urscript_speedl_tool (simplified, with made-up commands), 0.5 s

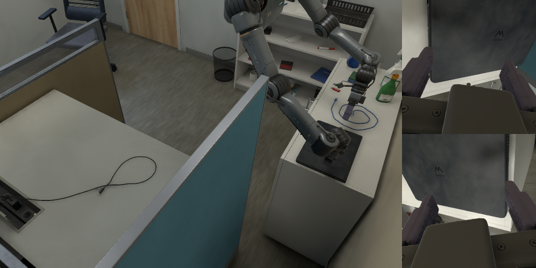R 576 1041 897, 25 88 40, -47 47 -75, 94. L 730 1042 1149, -26 88 -40, -48 -47 -74, 94. Base. Camera 1953, -1 71 70, 100 1 0

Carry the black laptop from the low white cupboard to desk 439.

right: speedl(in_tool([0.000, 0.037, 0.069, 0.00, 0.00, 0.00]), a=5)
right: rq_move(0)
left: speedl(in_tool([-0.001, -0.036, 0.068, 0.00, 0.00, 0.00]), a=5)
left: rq_move(0)
set_base([0.000, 0.000, 0.000])
